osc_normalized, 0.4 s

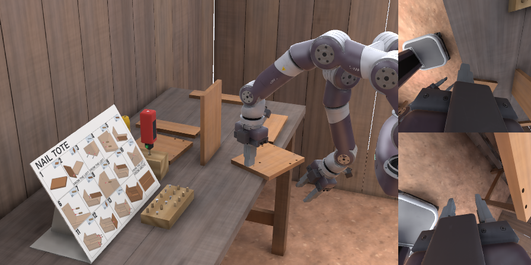R 362 -92 702, 54 -15 -83, 59 -63 50, 49. L 511 86 878, 1 0 -100, 90 -44 1, 0. Base. Camera 131 1524 1663, 32 -85 -42, -94 -35 0

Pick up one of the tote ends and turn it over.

[0.043, -0.096, -0.029, -0.202, -0.224, 0.018, -0.04, 0.000, 0.000, 0.000, 0.000, 0.000, 0.000, 1.00, 0.000, 0.000, 0.000]
